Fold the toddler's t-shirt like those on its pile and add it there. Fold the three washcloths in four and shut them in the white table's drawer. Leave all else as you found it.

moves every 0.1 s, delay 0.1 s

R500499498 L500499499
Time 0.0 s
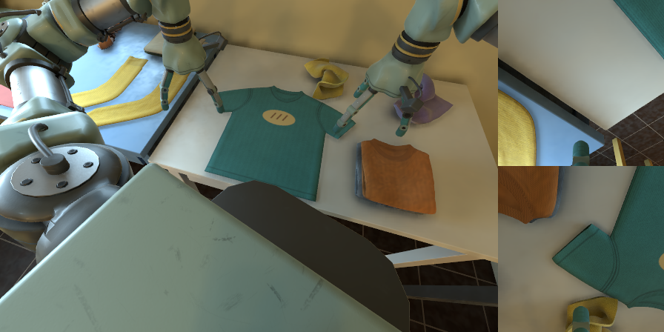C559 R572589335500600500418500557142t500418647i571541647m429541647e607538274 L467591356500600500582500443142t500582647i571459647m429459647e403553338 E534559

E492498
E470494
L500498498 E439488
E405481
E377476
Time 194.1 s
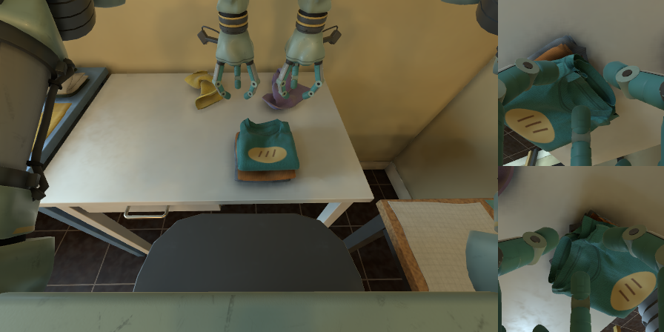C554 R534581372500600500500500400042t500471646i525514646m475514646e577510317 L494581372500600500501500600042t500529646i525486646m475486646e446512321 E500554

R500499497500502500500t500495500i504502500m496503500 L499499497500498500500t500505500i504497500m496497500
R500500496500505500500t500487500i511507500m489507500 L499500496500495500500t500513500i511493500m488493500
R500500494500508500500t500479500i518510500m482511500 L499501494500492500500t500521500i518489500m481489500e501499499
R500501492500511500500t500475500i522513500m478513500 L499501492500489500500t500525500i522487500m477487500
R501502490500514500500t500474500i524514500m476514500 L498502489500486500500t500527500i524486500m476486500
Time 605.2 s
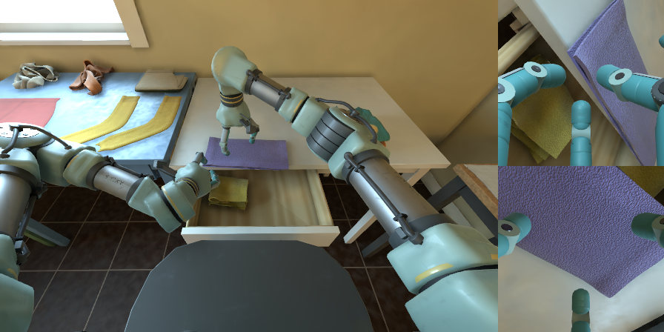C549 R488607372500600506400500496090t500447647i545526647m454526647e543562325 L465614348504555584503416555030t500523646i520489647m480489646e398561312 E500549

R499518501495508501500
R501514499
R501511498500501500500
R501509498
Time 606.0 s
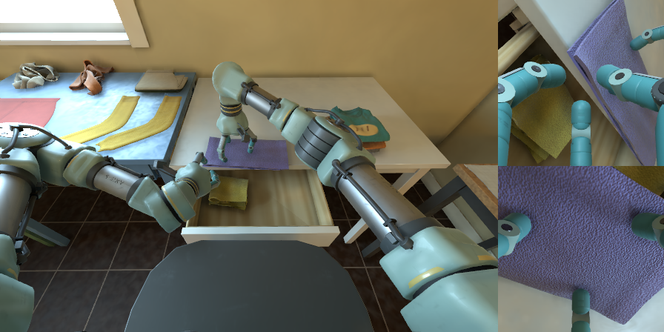C549 R487617373500600500400500505090t500447647i546526647m454526647e537566324 L465614348504555584503416555030t500523646i520489647m480489646e398561312 E500549

hold
R502500500500499500500t500499499
R502500501500497500500
R503499504500494500500
R504499506500491500500
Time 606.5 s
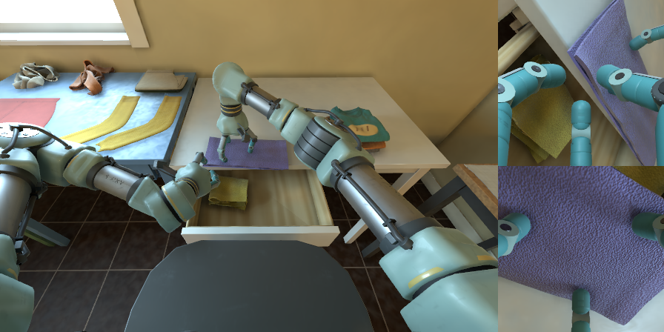C549 R487617374500600500400500504090t500447646i546527646m454526647e536566324 L465614348504555584503416555030t500523646i520489647m480489646e398561312 E500549

R504499508501489500500
R504499509501488500500
R504499509501487500500m499501500
R505499508500486500500
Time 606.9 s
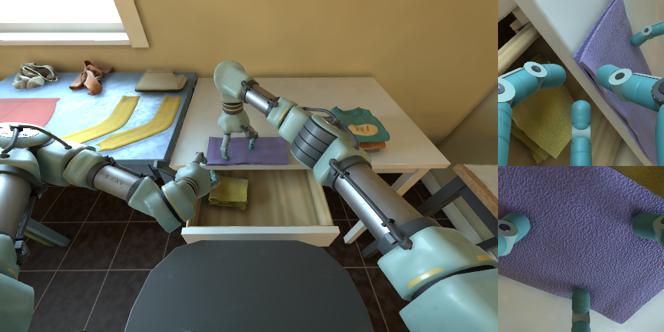C549 R488617376500600500400500492090t500447646i546527646m455526647e534565323 L465614348504555584503416555030t500523646i520489647m480489646e398561312 E500549

R505499506500486500500t500500501
R505499504500486500500
R505499503501487500500
R505499502501487500500
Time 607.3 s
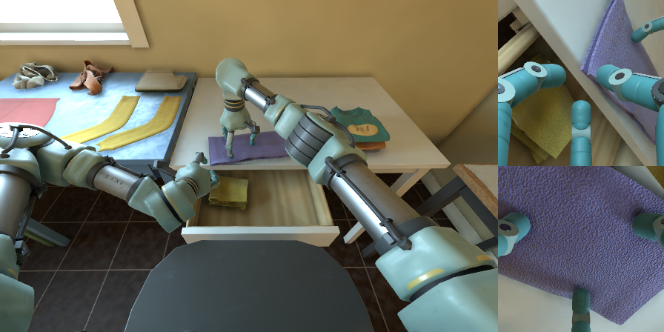C549 R489617379500600500403500476090t500447647i546527646m455526647e531563323 L465614348504555584503416555030t500523646i520489647m480489646e398561312 E500549

R505499501501486500500
R505499501500486500500
R505499500500486500500
R505499500500487500500
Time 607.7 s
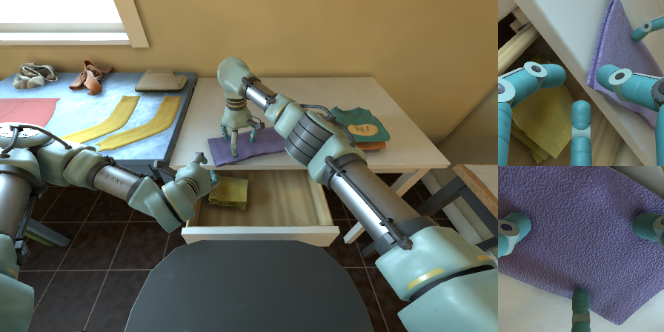C549 R490617381500600500408500461090t500447647i546527646m454527647e531563323 L465614348504555584503416555030t500523646i520489647m480489646e398561312 E500549

R505499500500487500500i500499501
R506499500500486500500
R506499499500486500500t500499500
R506499499501486500500t500499499i501499500
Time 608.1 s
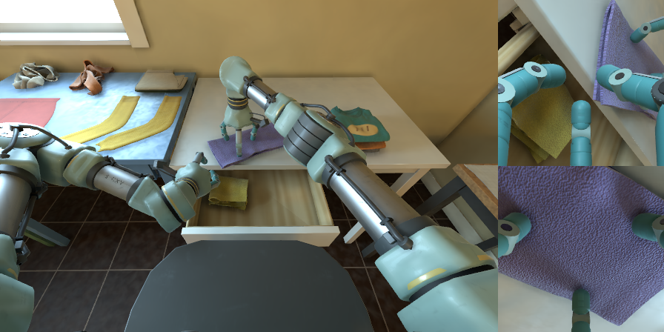C549 R491617382500600500415500447090t500447647i545527647m454527647e531562323 L465614348504555584503416555030t500523646i520489647m480489646e398561312 E500549

R505499499501487500500
R505499499500487500500
R505499498500486500500i501499500
R505499498500486500500
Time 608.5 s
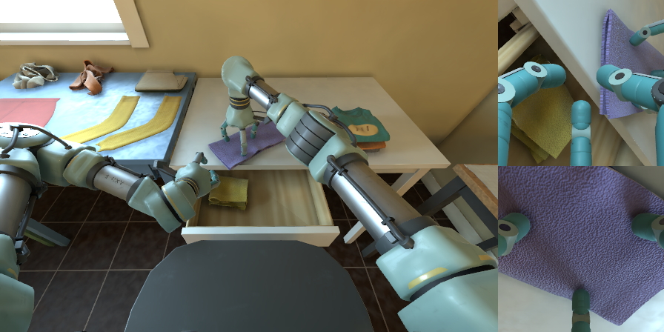C549 R493617382500600500425500434090t500447646i545527647m454527647e532562323 L465614348504555584503416555030t500523646i520489647m480489646e398561312 E500549

R506499498500486500500
R506499499500486500500
R506499499500486500500i502499500
R506499498501487500500t500500501i502499499
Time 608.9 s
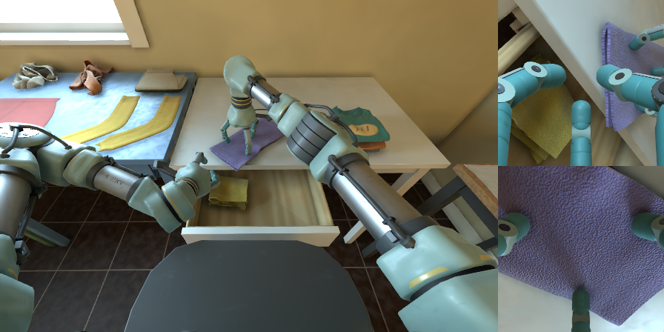C549 R494617382500600500437500422090t500447646i545527647m454527647e533563323 L465614348504555584503416555030t500523646i520489647m480489646e398561312 E500549

R505499498501487500500
R505499498500487500500
R505499498500486500500
R505499498500486500500
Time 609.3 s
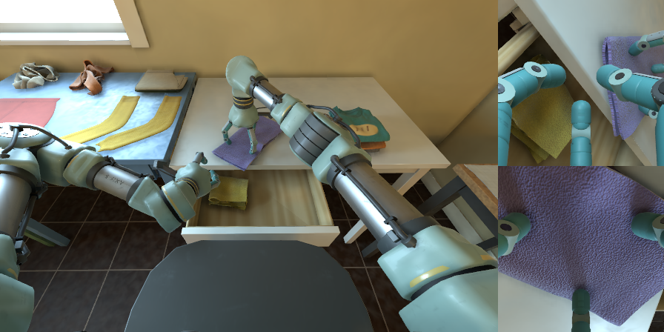C549 R495617383500600500450500413090t500447647i546526646m454527647e534563324 L465614348504555584503416555030t500523646i520489647m480489646e398561312 E500549

R505499498500486501500
R505499498500486501500
R505499498500487500500
R505499497500487500500
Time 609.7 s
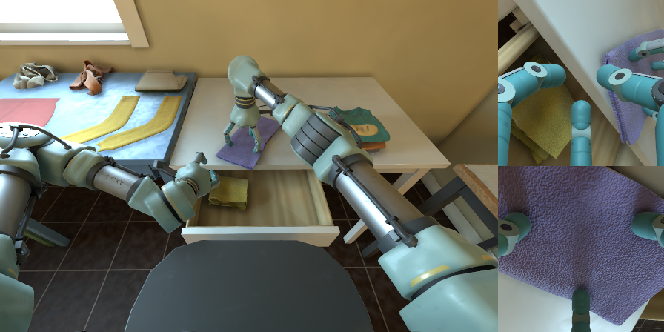C549 R497617383500600500465500406090t500447647i546526646m454527647e535564324 L465614348504555584503416555030t500523646i520489647m480489646e398561312 E500549

R504499496500486500500i502500501
R504499494500486500500
R503499491500486500500t500500499
R503499489500487500500i501500500
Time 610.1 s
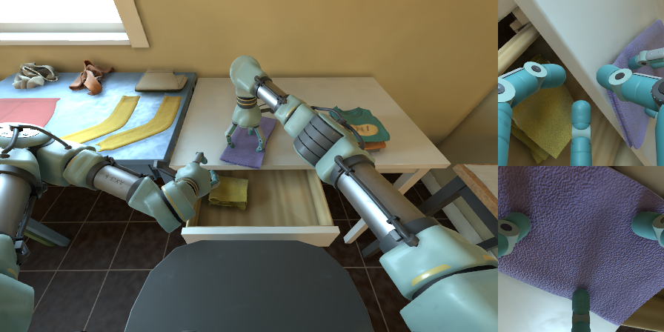C549 R498617383500600500481500402091t500447647i546526647m454527647e537565324 L465614348504555584503416555030t500523646i520489647m480489646e398561312 E500549

R504500488500488500500i501501500
R503499489500489500500
R503499491500491500500i501501500
R502499493500493501500i501501500
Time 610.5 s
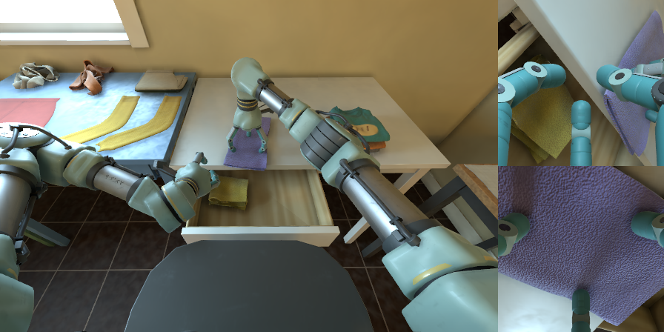C549 R498617380500600500495500400091t500447646i546526647m454527647e541568324 L465614348504555584503416555030t500523646i520489647m480489646e398561312 E500549

hold
Rt500500501
hold
hold
